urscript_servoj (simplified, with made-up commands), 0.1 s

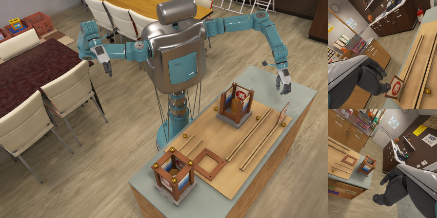R joints 78 112 -19 112 114 -100 14, 240 -469 1356, 1 0 -100, 100 0 1, 20, tips 15 22 124, 15 71 126, 7 43 74. L joints 110 66 -116 90 83 -45 23, 556 407 1066, -1 -1 -100, -100 9 1, 22, tips 15 -28 124, 21 -65 125, 4 -65 125. Torso joints 382. Base. Camera 1280 -565 2101, -65 22 -73, 42 90 -10
right: servoj([1.3542, 1.9493, -0.3321, 1.9503, 1.9855, -1.7455, 0.2378])
right: rq_move(201)
right: set_thumb([0.015, 0.022, 0.124])
right: set_index([0.015, 0.071, 0.126])
right: set_middle([0.007, 0.043, 0.074])
left: servoj([1.9272, 1.1570, -2.0189, 1.5664, 1.4537, -0.7768, 0.4019])
left: rq_move(197)
left: set_thumb([0.015, -0.028, 0.124])
left: set_index([0.021, -0.065, 0.125])
left: set_middle([0.004, -0.065, 0.125])
set_torso([0.382])
set_base([0.000, 0.000, 0.0000])

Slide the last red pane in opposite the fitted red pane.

right: rq_move(200)
right: set_thumb([0.016, 0.022, 0.124])
right: set_index([0.016, 0.071, 0.126])
right: set_middle([0.006, 0.043, 0.073])
left: servoj([1.8869, 1.1025, -2.0359, 1.5089, 1.3238, -0.7757, 0.6360])
left: rq_move(196)
left: set_thumb([0.015, -0.029, 0.124])
set_base([0.000, 0.000, 0.0002])
